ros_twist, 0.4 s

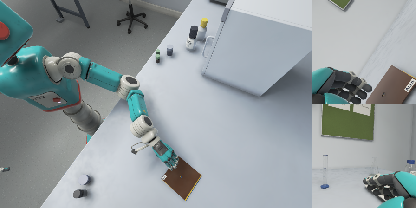R 378 -89 126, 30 84 -46, 91 -10 40, 63, tips 10 -8 81, 14 69 82, 3 70 83, -8 70 80, -19 69 68. L 466 393 37, 47 23 -85, -76 -37 -53, 25, tips 9 -13 82, 14 -48 82, 2 -48 83, -8 -48 81, -18 -50 72. Camera 519 346 606, -45 12 -88, 29 96 -2

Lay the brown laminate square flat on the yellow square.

right_twist: {linear: {x: 0.000, y: 0.000, z: 0.000}, angular: {x: 0.00, y: 0.00, z: 0.00}}
right_gripper: {position: 0.063}
right_thumb: {thumb_x: 0.000, thumb_y: 0.000, thumb_z: 0.000}
right_index: {index_x: 0.000, index_y: 0.000, index_z: 0.000}
right_middle: {middle_x: 0.000, middle_y: 0.000, middle_z: 0.000}
right_ring: {ring_x: 0.000, ring_y: 0.000, ring_z: 0.000}
right_little: {little_x: 0.000, little_y: 0.000, little_z: 0.000}
left_twist: {linear: {x: -0.073, y: 0.020, z: 0.143}, angular: {x: 0.00, y: 0.00, z: 0.00}}
left_gripper: {position: 0.024}
left_thumb: {thumb_x: 0.000, thumb_y: -0.004, thumb_z: 0.000}
left_index: {index_x: 0.000, index_y: 0.000, index_z: 0.000}
left_middle: {middle_x: 0.000, middle_y: 0.000, middle_z: 0.000}
left_ring: {ring_x: 0.000, ring_y: 0.000, ring_z: 0.000}
left_little: {little_x: 0.000, little_y: 0.000, little_z: 0.000}
